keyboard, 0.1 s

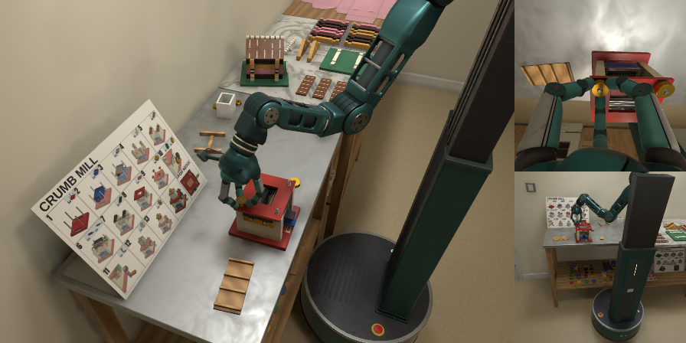R -42 707 641, 0 100 0, 74 0 67, 21, tips 0 -19 152, 16 9 152, -16 9 152. Base. Camera 1700, 0 69 72, 100 0 0

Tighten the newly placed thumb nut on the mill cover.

> q5 index 1 0 -1 middle -1 0 -1
